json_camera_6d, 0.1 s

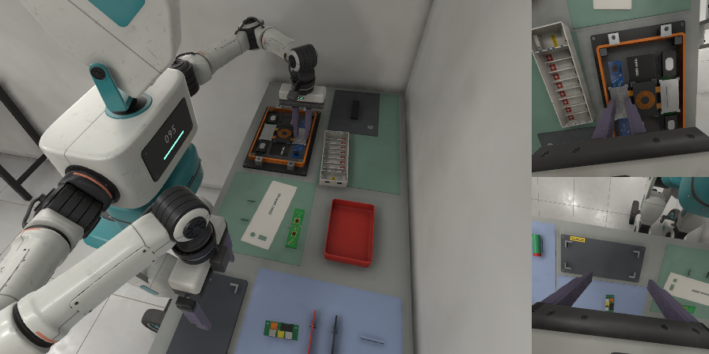R -98 220 633, 7 66 75, 25 -74 63, 128. L 116 -142 1034, 6 67 74, -97 -15 22, 23. Base. Camera 1519, -6 -66 -75
{"right": {"position": [-0.098, 0.220, 0.633], "rotation": [-0.966, -0.143, 0.217, 0.250, -0.738, 0.626], "gripper": 0.128}, "left": {"position": [0.116, -0.142, 1.034], "rotation": [-0.251, 0.730, -0.636, -0.966, -0.145, 0.215], "gripper": 0.023}, "base": [0.000, 0.000, 0.000]}

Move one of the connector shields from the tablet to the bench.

{"right": {"position": [-0.097, 0.220, 0.633], "rotation": [-0.966, -0.143, 0.217, 0.250, -0.738, 0.627], "gripper": 0.128}, "left": {"position": [0.116, -0.141, 1.035], "rotation": [-0.252, 0.732, -0.634, -0.966, -0.145, 0.215], "gripper": 0.000}, "base": [0.000, 0.000, 0.000]}
